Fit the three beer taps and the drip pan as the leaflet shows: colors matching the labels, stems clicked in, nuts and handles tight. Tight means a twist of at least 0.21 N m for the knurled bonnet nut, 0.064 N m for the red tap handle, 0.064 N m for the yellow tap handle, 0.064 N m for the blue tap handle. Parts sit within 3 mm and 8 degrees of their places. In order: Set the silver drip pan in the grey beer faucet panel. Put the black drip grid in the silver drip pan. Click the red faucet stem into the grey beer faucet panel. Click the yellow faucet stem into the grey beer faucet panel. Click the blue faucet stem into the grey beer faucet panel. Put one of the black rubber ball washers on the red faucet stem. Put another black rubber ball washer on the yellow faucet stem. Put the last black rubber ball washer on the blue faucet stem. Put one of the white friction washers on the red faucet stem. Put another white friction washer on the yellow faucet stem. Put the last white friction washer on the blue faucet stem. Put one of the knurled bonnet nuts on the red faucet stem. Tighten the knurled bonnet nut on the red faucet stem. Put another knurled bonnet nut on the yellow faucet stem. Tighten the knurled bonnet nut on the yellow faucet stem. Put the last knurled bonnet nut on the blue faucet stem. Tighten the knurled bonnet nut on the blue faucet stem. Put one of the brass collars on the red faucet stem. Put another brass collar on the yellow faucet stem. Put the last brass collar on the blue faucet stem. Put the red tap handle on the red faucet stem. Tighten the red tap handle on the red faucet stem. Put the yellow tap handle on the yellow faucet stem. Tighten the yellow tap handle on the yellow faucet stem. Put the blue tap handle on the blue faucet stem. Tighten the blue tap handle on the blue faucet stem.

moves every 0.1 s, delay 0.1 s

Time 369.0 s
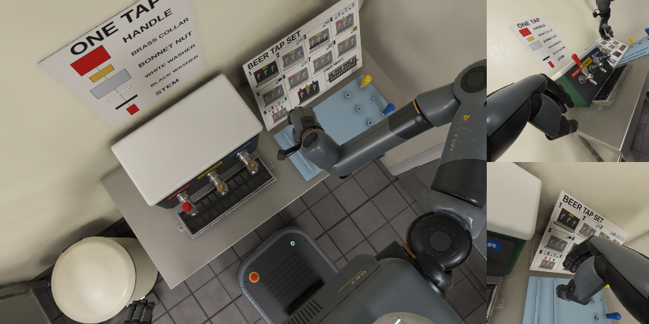C579 R542773328501600500485501599034t517521623i526572624m506572624r487540567e616670315 L436783198505585553494553416022t517473623i525434624m506434625r486434621e498724114

R542510535500491500500e533493480
R542511535500491500500e524493483
R541511536500492500500
R541511536500492500500
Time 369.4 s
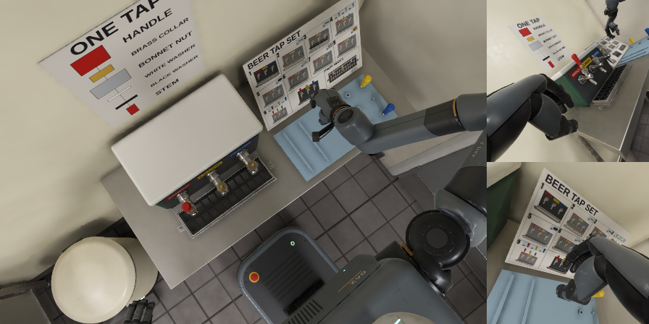C579 R560778343501600500472500596034t517521623i526572624m506572624r487540567e630667307 L436783198505585553494553415022t517473623i525434624m506434625r486434621e498724114

R541511536500491501500
R541511535500491501500
R532509526500494500500
R518505514500497500500
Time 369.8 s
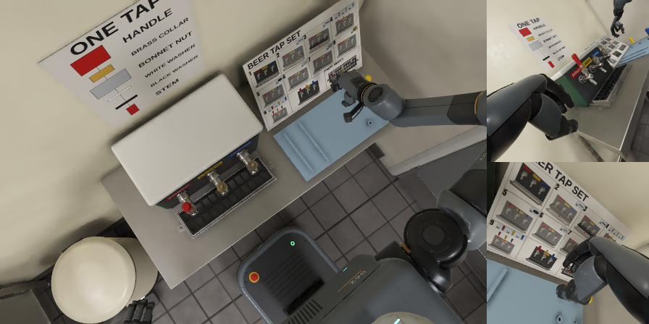C579 R578783359500600500460500591034t517521623i526572624m506572624r487540567e635667303 L436783198505585553494553415022t517473623i525434624m506434625r486434621e498724114

R508502508500498500500
R506502507500498500500
R507502506
R508502506500498501500
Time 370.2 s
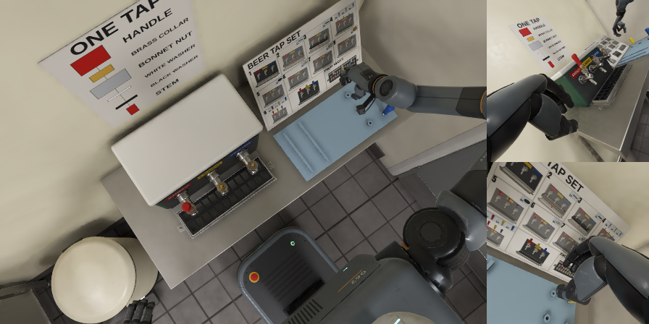C579 R584785363500600500456500590034t517521623i526572624m506572624r487540567e636669303 L435783198505585553494553415022t517473623i525434624m506434625r486434621e498724114

R508502507500498501500
R509503507500498500500
R505503507500498500500
R507503507
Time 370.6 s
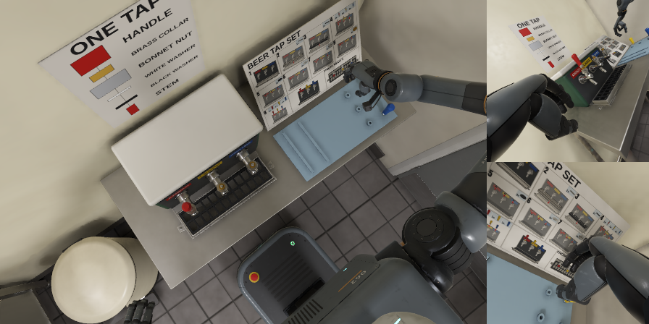C579 R588786366500600500453500588034t517521623i526572624m506572624r487540567e638672301 L436783198504585553494553415022t517473623i525434624m506434625r486434621e498724114

R510502509500498500500
R514503511500497500500
R517503513500497500500
R516503514501497500500
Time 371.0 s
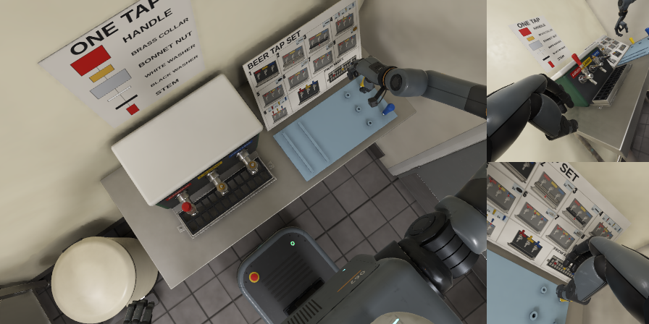C579 R592788370500600499450501587034t517521623i526572624m506572624r487540567e642680298 L435783198505585553494553415022t517473623i525434624m506434625r486434621e498724114

R516504514501497500500
R516506515500497500500
R521515519500496500500
R524523520500495500500
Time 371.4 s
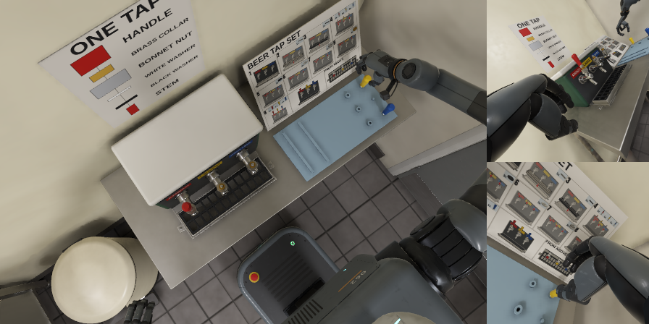C579 R600790376500600500446501584034t517521623i526572624m506572624r487540567e645689294 L436783198505585553494553415022t517473623i525434624m506434625r486434621e498724114

R516525512
R505520506501499500500
R501511501
hold
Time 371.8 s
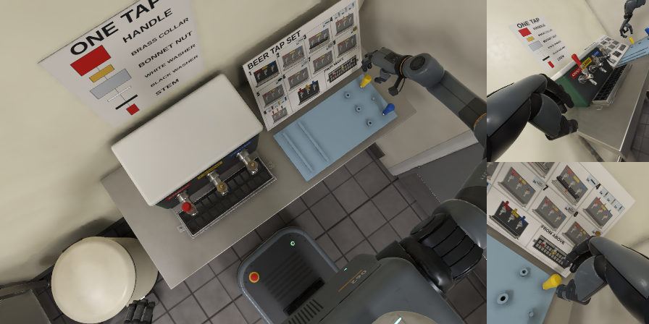C579 R607799382500600499442500581034t517521623i526572624m506572624r487540567e642704293 L436783199504585553494553415022t517473623i525434624m506434625r486434621e498724114

hold
hold
R499506500
R497512500
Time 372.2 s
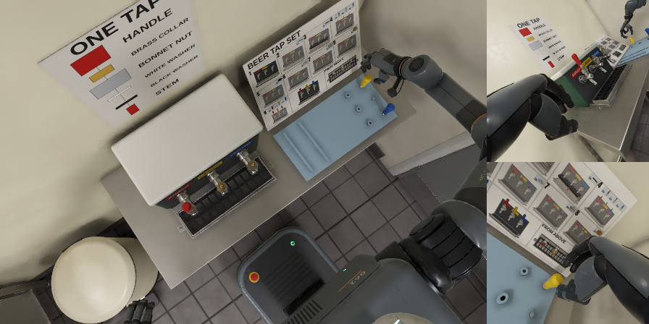C579 R607800381500600500442500581034t517521623i526572624m506572624r487540567e642705292 L435783198505585553494553415022t517473623i525434624m506434625r486434621e498724114

R497513499
R498511499
R499511500
R500511500
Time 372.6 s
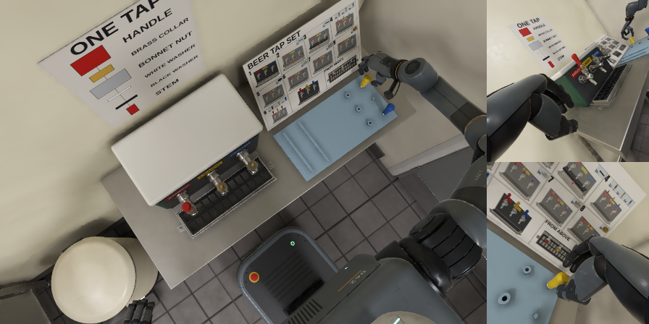C579 R606805381500600500442500581034t517521623i526572624m506572624r487540567e640709292 L436783198505585553494553415022t517473623i525434624m506434625r486434621e498724114

R500510500
R500508500 L500500500
R500505500
hold
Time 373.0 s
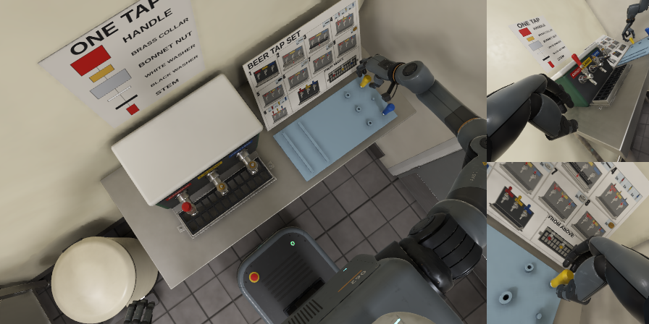C579 R606809381500600500442500581034t517521623i526572624m506572624r487540567e637713292 L436783198504585553494553415022t517473623i525434624m506434625r486434621e498724114

hold
Rt500502500i500499500m500498500
Rt500504500i500497500m500495500
hold
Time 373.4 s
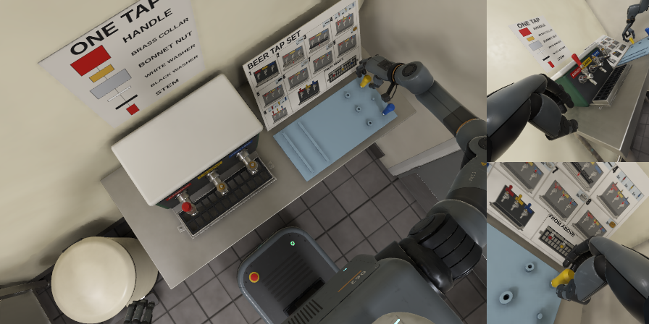C579 R606810381500600500442500581032t517522623i526572624m506571624r487540567e637713292 L436783198505585553494553415022t517473623i525434624m506434625r486434621e498724114

Rt500504500i500497500m500495500
Ri500497500m500495500
Rt500503500m500495500
Rt500503500i500497500m500495500
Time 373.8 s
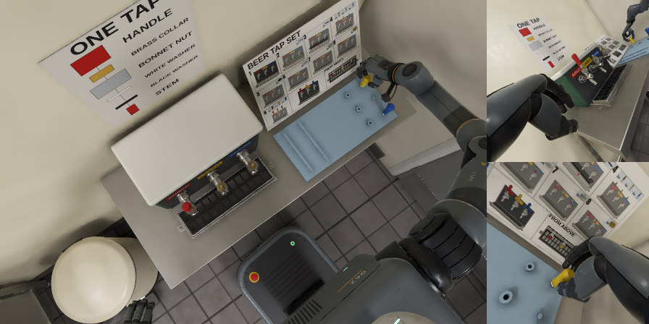C579 R606810381500600500442500581023t517527623i525568624m506564624r487540567e637713292 L436783198505585553494553415022t517473623i525434624m506434625r486434621e498724114

Rt500499500i500497500m500498500
Rm500501500
Ri500497500
hold
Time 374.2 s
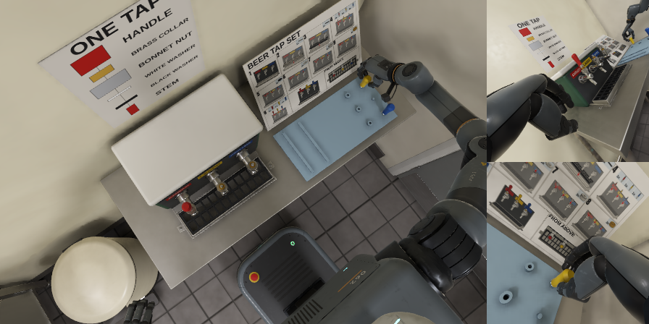C579 R606810381500600500442500581022t517526623i525564624m506563625r487540567e637713292 L436783198505585553494553415022t517473623i525434624m506434625r486434621e498724114

Ri500497501
Ri500497501
Ri500501500m500499500
Rt500505499i500499499m500497499r500500499
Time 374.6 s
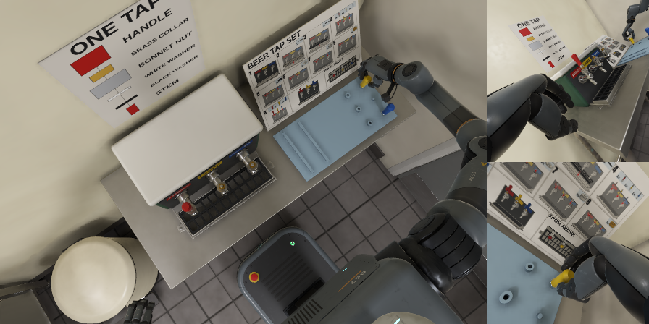C579 R606810381500600500442500581021t517525623i525562625m506564625r487540567e637713292 L436783198505585553494553415022t517473623i525434624m506434625r486434621e498724114

Rr500500497
Rt500505499
Rt500505499i500497499m500497499r500500497
Rt501506499r500500497
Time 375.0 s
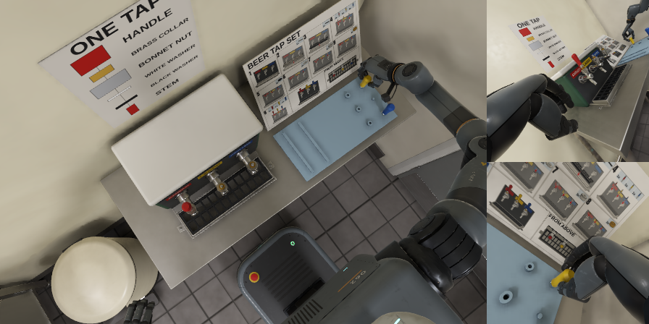C579 R606810381500600500442500581019t517527623i525563625m506563624r487540564e637713292 L436783198505585553494553415022t517473623i525434624m506434625r486434621e498724114

Rr500500497
Rt501507499i500497499m500497499r500500497
Rm500496499r500500497
R500495500i500496499
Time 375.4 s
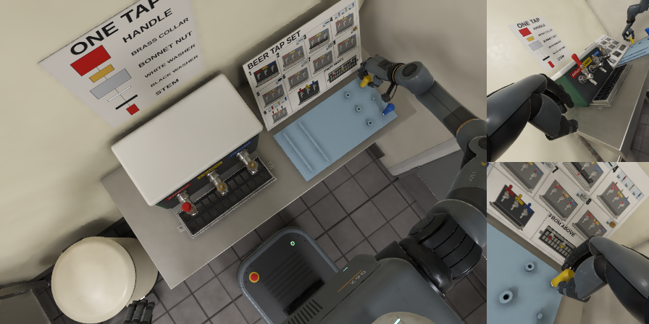C579 R606810381500600500442500581018t517528623i525562624m506562624r487540560e637713292 L436783198505585553494553415022t517473623i525434624m506434625r486434621e498724114

R500491500t500507498r500501498e504495499
R500489500e505493499
R499488499t501508498m500496498r500501499e506491500
R500482500r500501499
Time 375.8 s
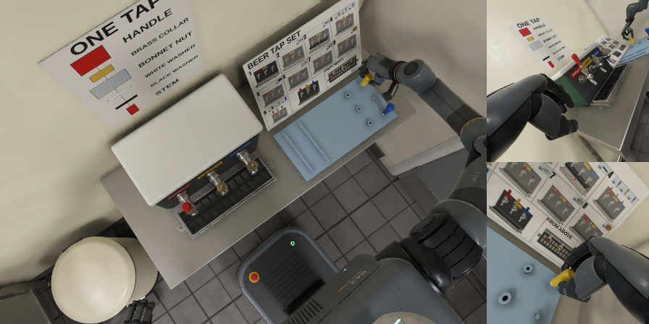C579 R606806381500600500442500581018t517528623i525562624m506562625r487541558e639711292 L436783198504585553494553415022t517473623i525434624m506434625r486434621e498724114

R498477499r500501499
R488472490i500496499r500501499
R477470480t501509498
R468472472i500495499m500495498
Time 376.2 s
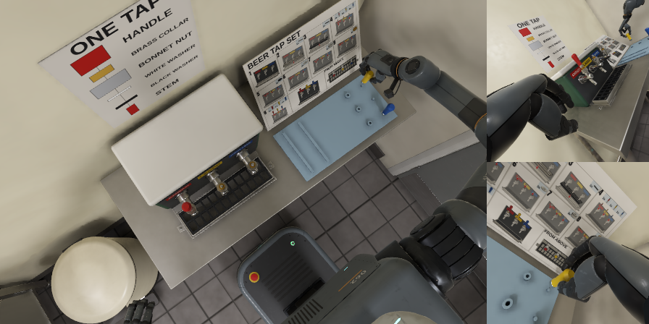C579 R602796379500600500442500582018t517528623i525562624m506562624r486543557e643702292 L436783199504585553494553415022t517473623i525434624m506434625r486434621e498724114

R464477469
R471484475
R480489483
R483491486
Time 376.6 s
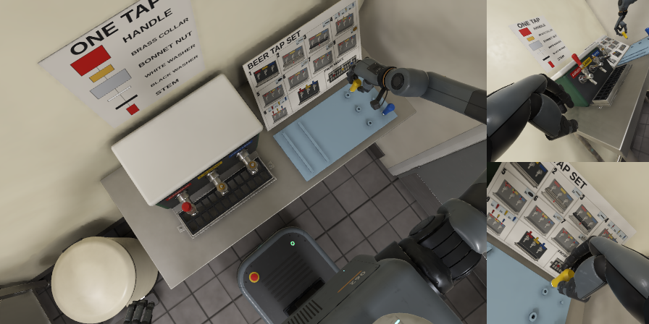C579 R589787367501600501442500582017t517528623i525562625m506562624r486543557e644682296 L435783198505585553494553415022t517473623i525434624m506434625r486434621e498724114

R483491486
R485492488
R487494491499499500500
R491496493e491488506 Le500500499
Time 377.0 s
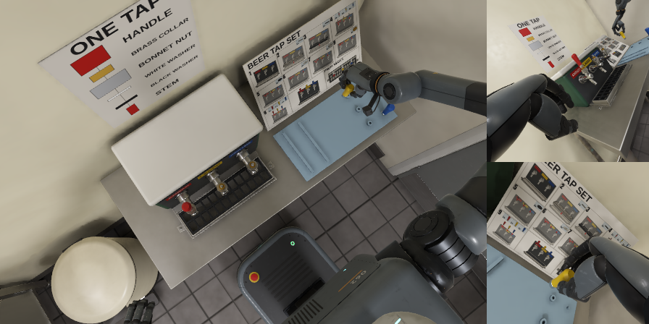C579 R582783362500600500442500581017t517528623i525562625m506562624r486543557e640673299 L436783198504585553494553415022t517473623i525434624m506434625r486434621e498724114

R494497494e490487506 Le500500499
R494497495e489487507 Le500500499
R493498494e488487506
R494495494500500500500e489488506
